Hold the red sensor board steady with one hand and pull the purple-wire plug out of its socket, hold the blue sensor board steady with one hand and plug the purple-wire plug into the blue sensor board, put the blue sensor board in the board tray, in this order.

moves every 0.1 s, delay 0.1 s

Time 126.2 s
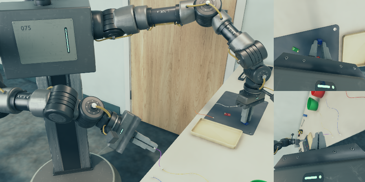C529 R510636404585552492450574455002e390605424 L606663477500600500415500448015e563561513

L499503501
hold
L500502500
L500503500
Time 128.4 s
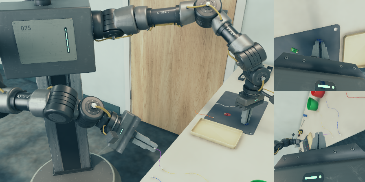C529 R510636404585552492450574455002e390605424 L605665477500600500415500448006e563562512

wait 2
R500499499 L499492499
R500499498 L496484497499501500500
L490474491497502501500
L483469486496503503500
R499499500 L477466480495504504500
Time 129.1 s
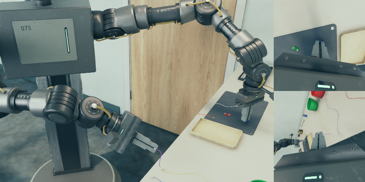C529 R510636404585552492450574455002e391604424 L603658475499600497414498449006e563556516

R500499499 L473467476495505504500
L468472471494505505500
L464478468493505505500
L460485465493506506500
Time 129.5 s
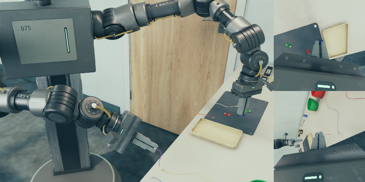C529 R510636404585552492450574455002e391604424 L592646464493599490411489455006e562550518

R499499499 L457489462492506506500
L456492461492506506500
L456492461492506506500
R500500499 L457492461492506506500
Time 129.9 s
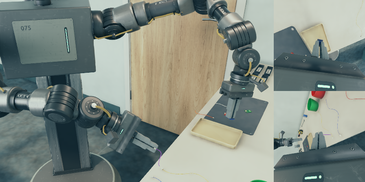C529 R510636403585552492450574455002e391604424 L576642449485597481409479465006e561549516

L456492460491506506500
L455492461491506505500e499504488
R500499500 L456492462492506505500
R500499500 L456491461492506506500
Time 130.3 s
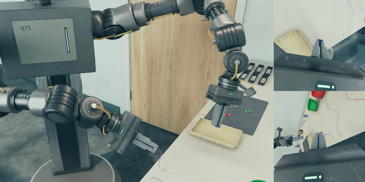C529 R510636403585552492450574455002e391604424 L558639433476593472408469475006e560549510

R500499499 L456491461492506506500
L456492461492505506500
L456492461491505506500
L456491461491506506500
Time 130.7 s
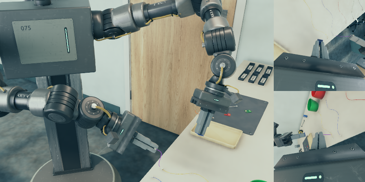C529 R510636403585552492450574455002e391604424 L543636419468588466409461485006e558549503

L457491461491506506500
L457491461492506505500
L457492462492505505500
R500499499 L460493467492505505500
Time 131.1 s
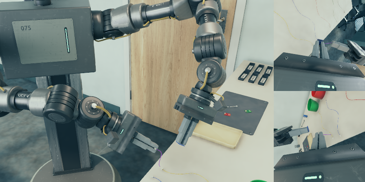C529 R510636403585552492450574455002e391604424 L524632402457580459412453499006e553550489

L465495474493504505500e490503479
L476499489495503503500
L486503501
L494504508
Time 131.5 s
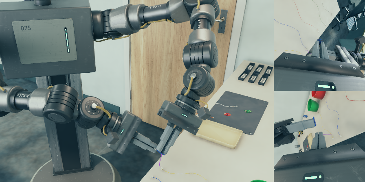C529 R511635403585552492450574455002e391603424 L512630393451575455415449507006e551550484

R500500500 L498503508499500501500
hold
hold
hold
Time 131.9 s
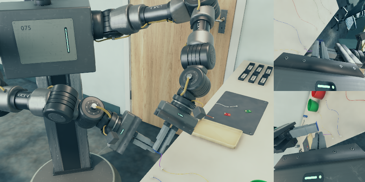C529 R511636403585552492450574455002e391603424 L510632396450574454415448508006e552551486

L499500500
hold
R500499500
R500499499
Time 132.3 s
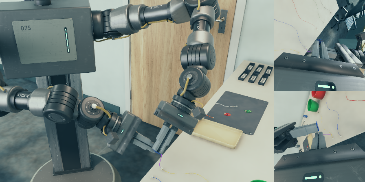C529 R511636403585552492450574455002e391603424 L510632396450574454415448508006e552551486

R500498498
hold
R500499499
hold
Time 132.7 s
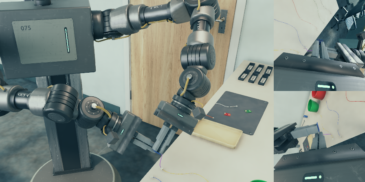C529 R511635402585552492450574455002e392603424 L510632396450574454415448508006e552551486

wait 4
R500499498
R500498497
R500498497
R500498498
R500498497
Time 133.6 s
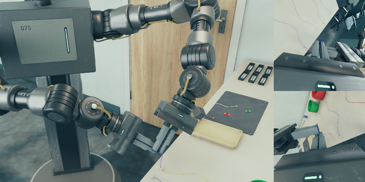C529 R511635401585552493450574455002e392602424 L510632396451574454415448508006e552551486

hold
hold
hold
R500498497
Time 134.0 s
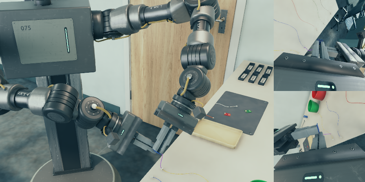C529 R511635401585552493450574455002e392601424 L510632396451574454415448508006e552551486

R500499497
hold
R501498498
hold
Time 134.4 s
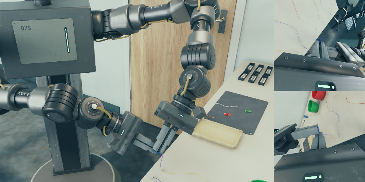C529 R511635401585552493451574455002e393601424 L511632395451574454415448508006e552551486

hold
R500498498
hold
hold
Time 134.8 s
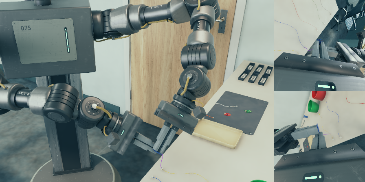C529 R511634401585553493450574455002e393601424 L511631395451574453415448508006e552551486

hold
hold
R500498498500500500500
hold
R500497498
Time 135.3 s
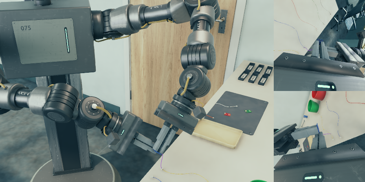C529 R511634401585553494450574455002e393601424 L511631395451574453415448508006e552551486

R500498498
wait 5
R499498497
hold
R498499497
R500499498
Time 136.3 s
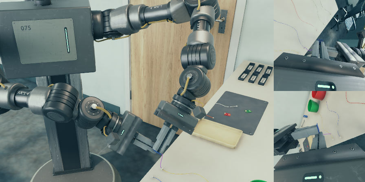C529 R511634401585553494450574455002e393601424 L510631395451573453415448508006e552551486

R500498498
R501498499
R500498498
R500498498500500500500
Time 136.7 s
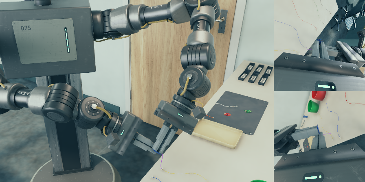C529 R511634400585553493450574455002e393601424 L510632396450574454415448508006e552551486

R500498497
hold
R500498497
R500498498500500501500
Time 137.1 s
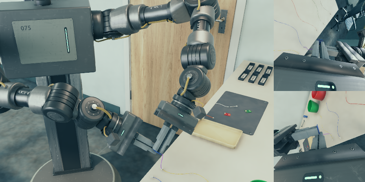C529 R511634400585553494450574455002e393600425 L510631395451573453415448508006e552551486

hold
hold
R500499499
R500500500500500500500 L500500500500500500500
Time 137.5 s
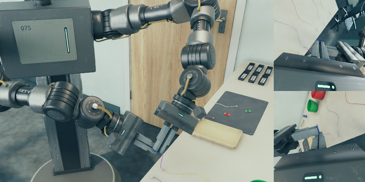C529 R511634400584554494449574455002e394599425 L511631395451573454415448508006e552551486

hold
hold
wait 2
L499499500
R499500501
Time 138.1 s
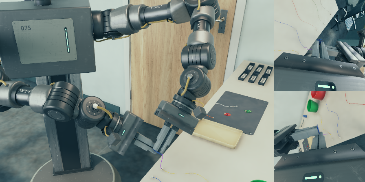C529 R511634400584554494449574455002e394599425 L511631395451573453415448508006e552551486

hold
hold
hold
hold
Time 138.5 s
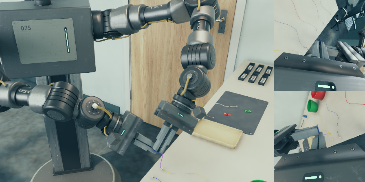C529 R511634400584554494449574455002e394599425 L510631395451574454415448508006e552551486

R500500502500500500524
hold
hold
R500500501
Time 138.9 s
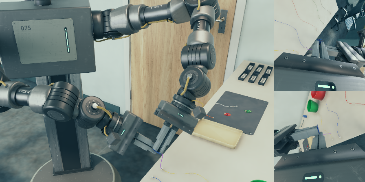C529 R511634400584554494449574455010e394599425 L510631395450573454415448508006e552551486

hold
hold
hold
hold
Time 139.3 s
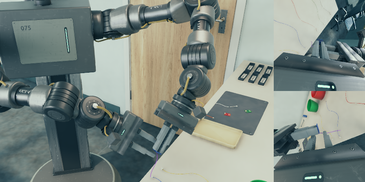C529 R511634400584554494449574455026e394599425 L511631395451573453415448508006e552551486

hold
hold
hold
hold
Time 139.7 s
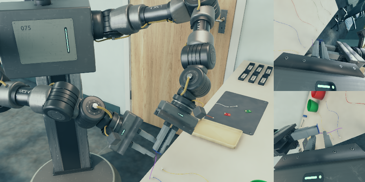C529 R511634400584554494449574455026e394599425 L511631395451573453415448508006e552551486

R492496501499500499500 L502496496
R484493500498501499500 L504492493501499500500
R474493492498503499500 L509491498503496499500
R469495483499505499500 L515494508505493498500
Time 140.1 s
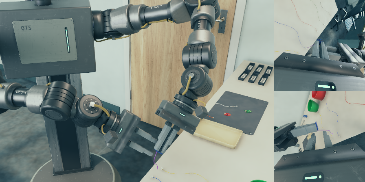C529 R508633401584553493450573454026e390601423 L512630394451573454415447507006e552551485

R464498473500507499500 L523499521508489497500
R463500468500508499500 L529503531510487496500
R461501464501509499500 L532506537512485496500
R463501465501509499500 L532506538513485495500
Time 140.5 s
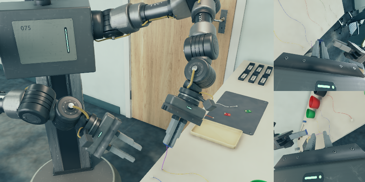C529 R495632391584552485447574458026e377604417 L520629401459579455414451491006e553547491

R472501473501507500500 L531506538513485495500
R481501482500504500500 L532505538512485495500
R491500492 L532506539512485496500
R497500497 L532506539512485496500e505498520
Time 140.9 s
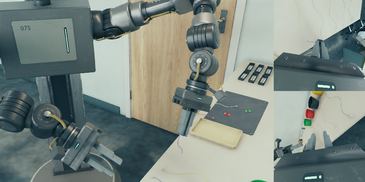C529 R483632379582552478444574464026e367605415 L534631418474589463416460462006e556543503

L532506539513485496500e505499519
L531505539513485496500
L531505539513485495500
L531505540512484495500
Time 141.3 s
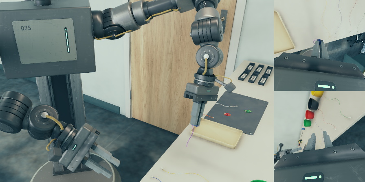C529 R483632379583552478444574464026e367605414 L546634434485595474425472440006e558543511

L531505540512484495500
L531504539512485496500
L531504538512486496500
L528504536512486496500
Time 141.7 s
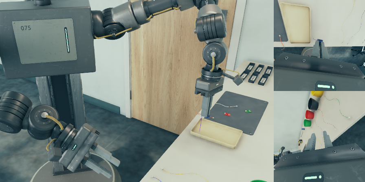C529 R483632379583552478444574464026e367605414 L558636449495599487439487422006e559543516

L521503529510489497500
L514502519506493498500
L507501509503497498500
hold
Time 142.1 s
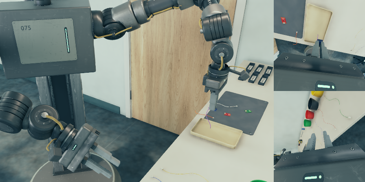C529 R483632379582552478444574464026e367605414 L565637459499600498449497414006e559542517

hold
hold
hold
hold
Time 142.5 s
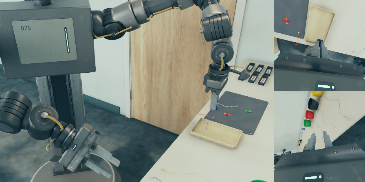C529 R483632379582552478443574464026e367605414 L566637460500600499449499414006e559542517

hold
hold
hold
hold
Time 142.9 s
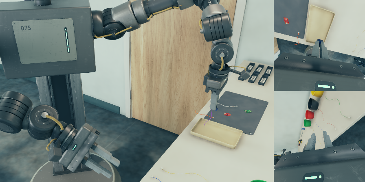C529 R483632379582552478443574464026e367605414 L566637460500600499449499414006e559542517

hold
hold
hold
hold
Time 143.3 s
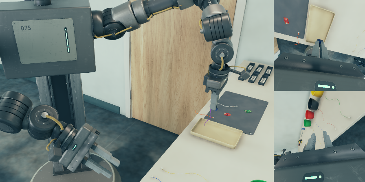C529 R483632379582552478443574464026e367605414 L566637460500600499449499414006e559542517

hold
L506512501500502500500
L512525500500504500500
L520536496500504501500
L524537490
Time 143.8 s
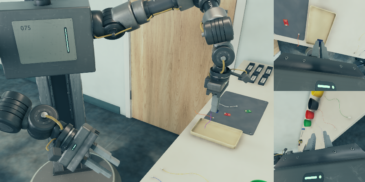C529 R482632379583552477444574464026e367605414 L569643460500600499447499416006e560546514

L524535486
L522532484499501499500
L517527487
L512523491
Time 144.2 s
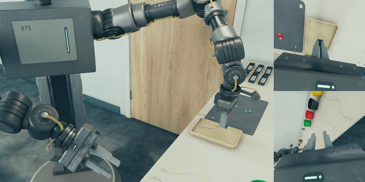C529 R483632379582552477443574464026e367605414 L577656456499600499445499416006e560551506

L507516495
L503510497
hold
hold
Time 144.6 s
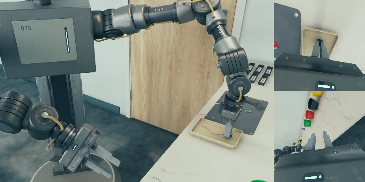C529 R483632379582552478443574464026e367605414 L581663453499600499445498417006e559556501

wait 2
L500500500
L500501500
L500502500
L500503500
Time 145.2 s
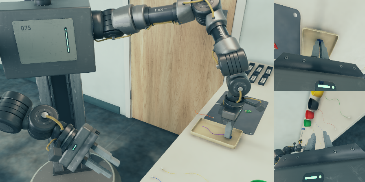C529 R483632379582552478443574464026e367605414 L581664453499600498445498417006e559556500

L500503500
L500502500
L500502500
L500500500
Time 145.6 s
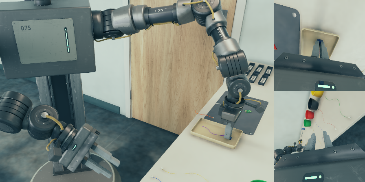C529 R483632379582552478443574464026e367605414 L581664453499600499445498417006e559557500

hold
hold
hold
hold
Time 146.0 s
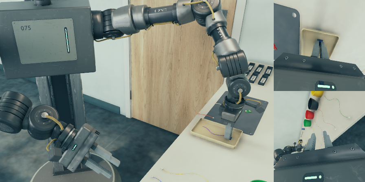C529 R483632379582552478443574464026e367605414 L581664453499600498445498417006e559557500

hold
L499500500500500500515
L499500500500500500507
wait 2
L500499500
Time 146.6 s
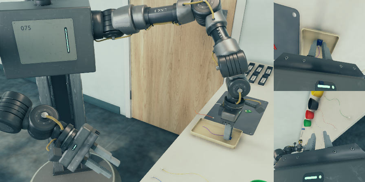C529 R483632379582552478443574464026e367605414 L581665453499600498445498417013e559557500

hold
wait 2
L500496500
L500492500
L500486500
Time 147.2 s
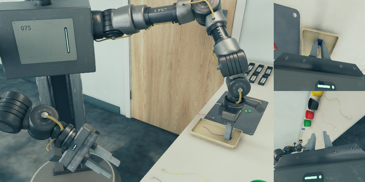C529 R483632379582552478443574464026e367605414 L581663453499600498445498417013e559556500

L499483501
L499487500
hold
hold
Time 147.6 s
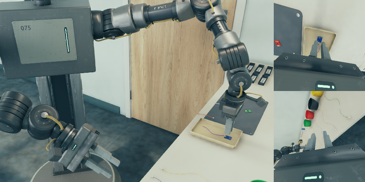C529 R483632379583552478444574464026e367605414 L581658453499600498445498417013e559553502

hold
L499494501497500495537
L497487503494499490500
L495482505491499486500
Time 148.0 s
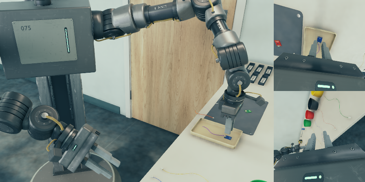C529 R483633379582552478443574464026e367605414 L581657453504600496445499417024e559553503

L494480506489500485500
L493480505488500484500
L494479504489500484500
L494479504489500483500
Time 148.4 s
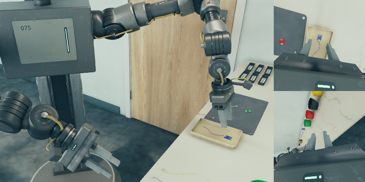C529 R483632379583552478444574464026e367605414 L578649455524595482445498416050e562551518

L493478504489500483500
L493478505489500484500
L494477505489500484500
L494478505489499484500
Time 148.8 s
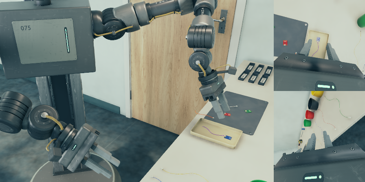C529 R483632379583552478444574464026e367605414 L575639457547581467445498417050e562551530

L494479504490499485500
L495483503492500488500
L496489502495500492500
L498495502497500496500
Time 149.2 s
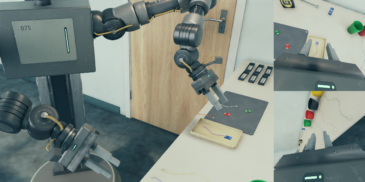C529 R483632379583552478444574464026e367605414 L573632458560568458445498417050e561548529

hold
hold
hold
hold
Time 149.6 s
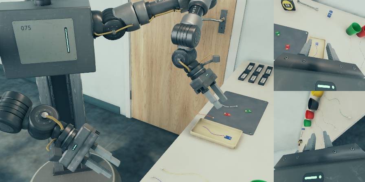C529 R483632379582552478443574464026e367605414 L573632459561567458445498417050e561548529

hold
hold
hold
hold
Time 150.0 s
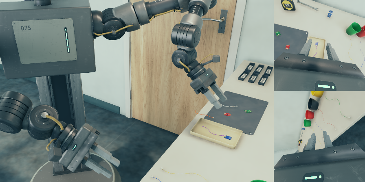C529 R483632379582552478443574464026e367605414 L573632459561567458445498417050e561548529

hold
hold
hold
hold
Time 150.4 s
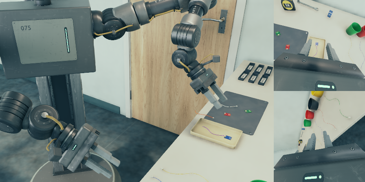C529 R483632379582552478443574464026e367605414 L573632459561567458445498417050e561548529

done
